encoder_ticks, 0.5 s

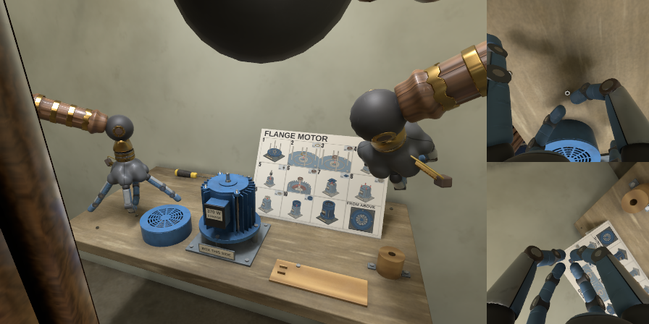R joints 73 104 -130 146 5 -75 11, 579 -411 289, 78 -26 -57, 12 95 -27, 19, tips 0 -19 179, 19 0 178, 0 19 178, -20 0 178. L joints 70 77 -121 111 65 -67 -99, 534 369 35, 0 0 -100, 86 52 0, 19, tips 0 19 163, 140 0 163, 0 -20 163, -146 0 157. Torso joints 417. Base. Camera -138 -316 569, 85 35 -39, 37 -93 -2
2878,3226,567,3705,2100,1192,2173,19,0,-19,179,19,0,178,0,19,178,-20,0,178,2844,2924,674,3316,2785,1283,926,19,0,19,163,140,0,163,0,-20,163,-146,0,157,417,0,0,2048

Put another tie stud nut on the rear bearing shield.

2878,3226,567,3705,2100,1192,2173,19,0,-19,179,19,0,178,0,19,178,-20,0,178,2835,2891,649,3276,2756,1305,919,19,0,19,163,146,0,157,0,-19,163,-146,0,157,417,0,0,2048
